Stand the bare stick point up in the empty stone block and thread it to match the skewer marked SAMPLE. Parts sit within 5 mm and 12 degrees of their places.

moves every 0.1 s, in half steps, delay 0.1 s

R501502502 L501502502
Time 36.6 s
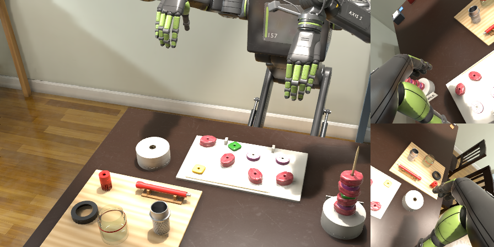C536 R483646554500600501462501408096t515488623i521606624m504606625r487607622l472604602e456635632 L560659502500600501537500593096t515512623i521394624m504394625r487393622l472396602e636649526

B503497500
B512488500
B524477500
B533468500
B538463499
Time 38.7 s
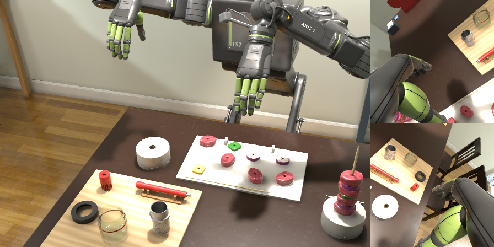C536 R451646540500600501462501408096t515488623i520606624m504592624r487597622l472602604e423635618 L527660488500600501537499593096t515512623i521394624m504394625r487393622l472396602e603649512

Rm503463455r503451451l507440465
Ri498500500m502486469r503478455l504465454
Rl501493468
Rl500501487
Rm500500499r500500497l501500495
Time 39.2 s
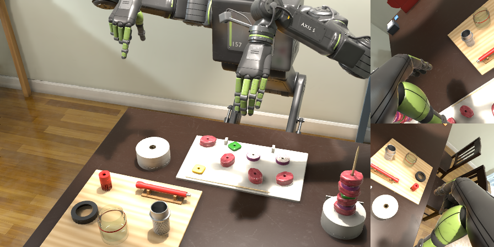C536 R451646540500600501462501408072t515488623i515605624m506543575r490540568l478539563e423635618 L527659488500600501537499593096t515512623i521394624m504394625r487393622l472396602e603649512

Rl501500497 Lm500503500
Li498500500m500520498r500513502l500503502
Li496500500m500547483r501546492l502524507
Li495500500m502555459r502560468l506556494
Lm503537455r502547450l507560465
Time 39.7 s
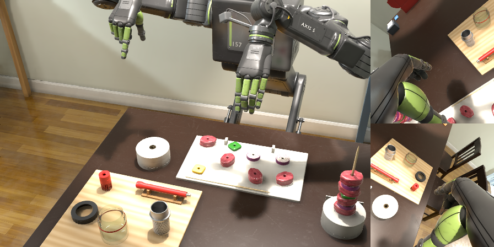C536 R451646540500600501462501408072t515488623i515606624m506543575r490540566l479539560e423635618 L527659488500600501537500593084t515512623i518395624m504432615r488428619l473413609e603649512

Li498500500m502514469r502519457l504535454
Lr501504477l501507468
Lr500500492l500499487
Rt500502501i500498501 Lt500498501i500502501m500500499r500500497l501499495
R511512492t500512502i500489502 L501488502t500488501i500511501e500482503
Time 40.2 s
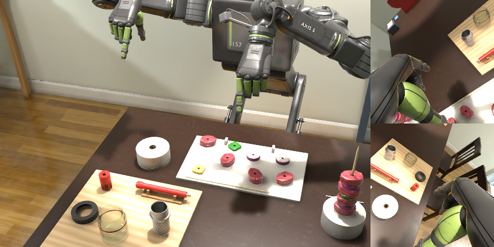C536 R451646540500600501462501408072t515488623i515605624m506543575r490540566l479539560e423635618 L527659488500600501537500593071t515512623i515395624m506457575r490460567l478461562e603649512

R526526481t500512501i500488501 L500468500i500512501e502464506
R542544467498498501500t500512501i500490500 L500446500t500487501i500513500e497450510
R553554457i500495498 L501434502i500505500e493436515
R558562450497498500500i500491488 L501440502e493444515
R561564448497498500500t500501497i501488482 L503452500t500493500i500512500m500500498r500500499l500500499e491460511
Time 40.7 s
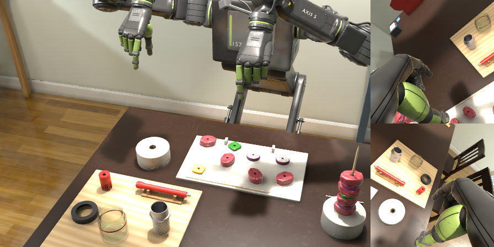C536 R460656531499600500463500407048t515504626i515589625m506543575r490540566l479539560e425636609 L527647488500600501537499593048t515496625i515411625m506457575r490460566l479461560e602636515

R561564448t500505493i501490485 L501474502t500500499i500502500m500500499
R561564448498498501500t500509486i501491493 Lt500500499r500499500
R561564448496498501500t501510484i501490499 L501500502m500500501r500500501
R561564451t500511488i501488500
R561564451497498500500t501511495i501495500
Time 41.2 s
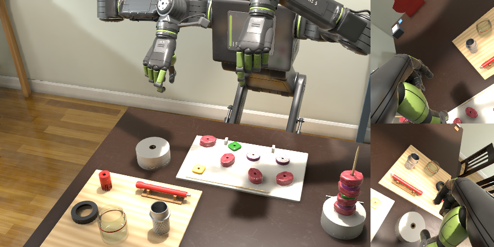C536 R476674517499600498464498407027t516515610i517570608m506543575r490540566l479539560e432640592 L527642488500600501538499593045t515495624i515413625m506457574r490460566l479461559e601633515

R562564450t501510498i501495499
R561562448497498500500t501510500i500497500
R559562449496498501500t501507500
R559564449496498501500t500499500i500499500
R561564451t500502498i501493497m500500498r500500498l500500498
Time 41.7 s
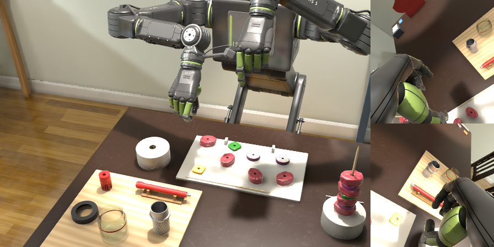C536 R493691503498600496466496406009t517529607i518563608m506543575r490540566l479539560e443647575 L527642488500600501538500593045t515495624i515413625m506457574r490460566l479461559e602633515

R561564451497498500500t500502500i500499500m500500499r499500500l499500500
R559564449497498500500t500501500i500499500r500500501l500500501
R558568450496498501500t500501500i499503501m500500501l500500501
R554572455496498501500t500501500
R544576463
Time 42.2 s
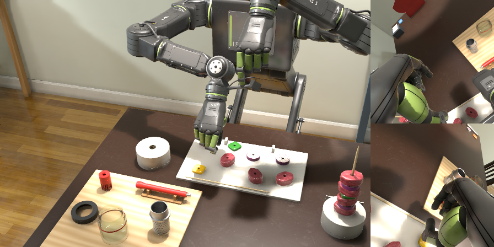C536 R509709489498600494468494405007t517530606i518562608m506543574r490540566l479539560e459657563 L527642488500600501538500593045t515495624i515413625m506457574r490460566l479461559e602633515

R533580471i500501500
R520572483
R509556491
R502534499
hold
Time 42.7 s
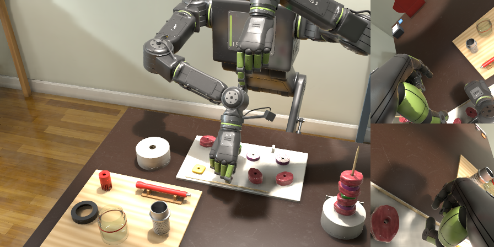C536 R516726483498600494469494405007t517531606i518563608m506543574r490540566l479539560e467665559 L527642488500600501538500593045t515495624i515413625m506457574r490460566l479461559e602633515

hold
R500500500
hold
R500500503500498500500
R500500503
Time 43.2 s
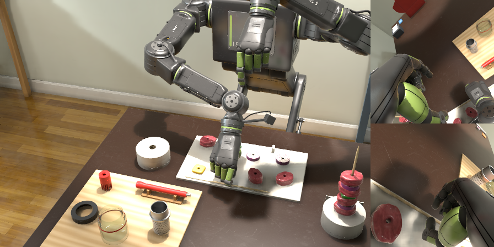C536 R516727483498600494469493405007t517531606i518563608m506543574r490540566l479539560e467666559 L527642488500600501538500593045t515495624i515413625m506457574r490460566l479461559e602633515

hold
L501502504
hold
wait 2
R498504501
R496508501498500501500
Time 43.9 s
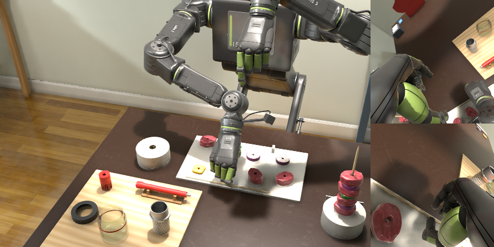C536 R516727483498600494470493405007t517531606i518563608m506543574r490540566l479539560e467666559 L527642488500600501538500593045t515495624i515413625m506457574r490460566l479461559e602633515

R496512501
R496512501
R498512501
R498512501
R501512502
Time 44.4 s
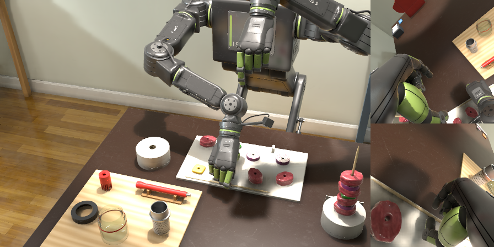C536 R515730483497600493470493405007t517531606i518563608m506543574r490540566l479539560e467668559 L527642488500600501538499593045t515495624i515413625m506457574r490460566l479461559e602633515

R500512503
R500512503
R498512501
R500512500
R501500502
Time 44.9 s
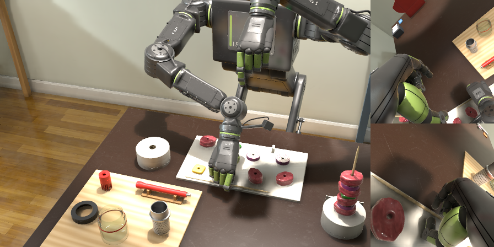C536 R515732483498600493470493405006t517532605i518563608m506543574r490540566l479539560e467669559 L527642489500600501538500593045t515495624i515413625m506457574r490460566l479461559e602633515

hold
Rt501499501
hold
hold
hold
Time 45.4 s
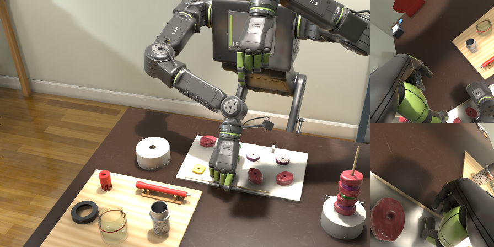C536 R515732483497600493470493405007t518531606i518563608m506543574r490540566l479539560e467669559 L527642488500600501538499593045t515495624i515413625m506457574r490460566l479461559e602633515

hold
hold
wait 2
Rt500499501
Rt500505500i501495500
hold
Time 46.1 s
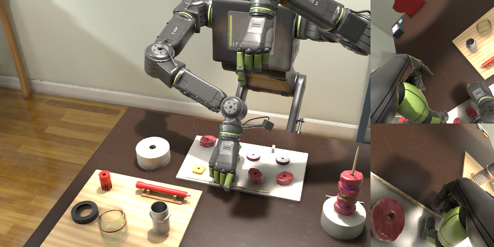C536 R515732483497600493470493405006t518532607i518562608m506543574r490540566l479539560e467669559 L527642488500600501538500593045t515495624i515413625m506457574r490460566l479461559e602633515

Ri501495500
Ri500495500
Ri500495500
Rt500497500i500495500
Rt500498500i500499500
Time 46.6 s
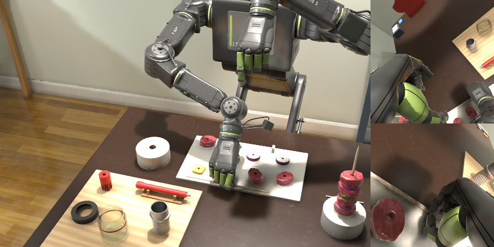C536 R515732483497600493470493405000t518536606i519554608m506543574r490540566l479539560e467669559 L527642488500600501538500593045t515495624i515413625m506457574r490460566l479461559e602633515

Rt500502498i501497498m500500498r500500498l500500498
R498502501t500504500i501498500m500501500r499500500l501500500
Rt500504500i500498500m500500501
Rt500501500i499500500r500500501
Rt500502498i500497498m500500498r500501498l500500498
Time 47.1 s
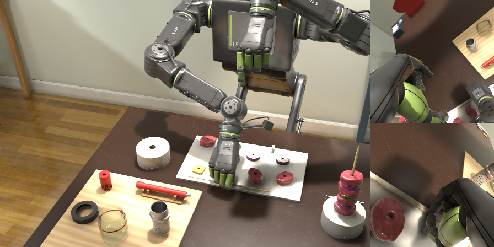C536 R515732483497600493470493405000t518537606i519553608m507543574r490540566l479539560e467669559 L527642488500600501538500593045t515495624i515413625m506457574r490460566l479461559e602633515

Rm500500497r500500497
R501498502t500504499i501496498m500500497r500500497l501500497
R501490502t500504499m500500497r500500497l501500497
R501476502m500500497r500500497
R500458503m500500497r500500497l500500498
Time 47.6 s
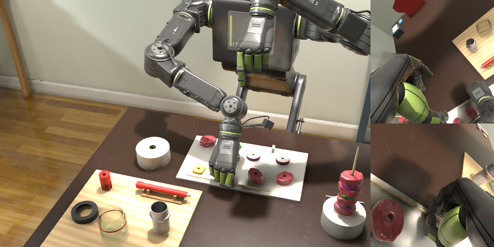C536 R515730483497600493470492405000t518537606i519552608m507544569r490540562l479539555e467667559 L527642488500600501538499593045t515495624i515413625m506457574r490460566l479461559e602633515

R495440506499500496500m500500497r500500497l500501498
R484426512495500486500
R471422518489502478500m500500497r500501498l500501498
R464424522487502472500
R459426525486502468500
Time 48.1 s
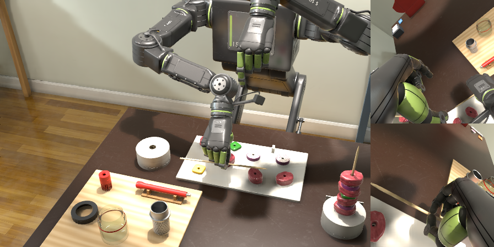C536 R510711485512598486467491406000t518537606i519552608m507544565r490541558l479540553e454660566 L527642488499600501538500593045t515495624i515413625m506457574r490460566l479461559e602633515

R457430526485504466500m500501499r500502499l500501500
R456434527485502466500
R452442530487502465500
R451450531487502465500
R451460531485502466500
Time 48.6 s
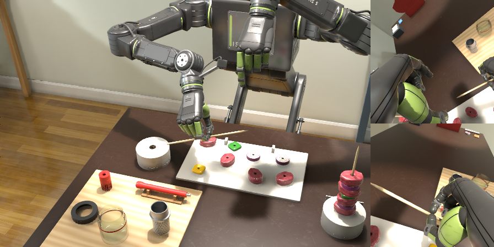C536 R499693492542587473462490408000t518537606i519552608m507545564r490542557l478541552e435660583 L527642488500600501538500593045t515495624i515413625m506457574r490460566l479461559e602633515

R454470529485502466500
R458480528485502466500
R459486525485504466500
R457490526485504466500
R456492527485502466500
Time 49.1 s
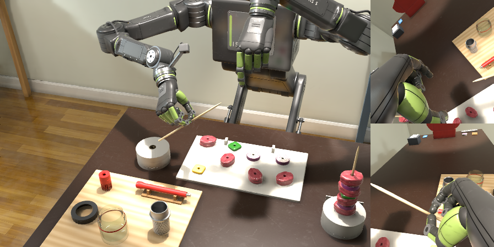C536 R488686499565565461456491411000t518537606i519552608m507545564r490542557l478541552e424667602 L527642488500600501538499593045t515495624i515413625m506457574r490460566l479461559e602633515

R457496529485502466500
R454500529485502466500
R454502529485502466500
R454500529485502466500
R455502530485502466500
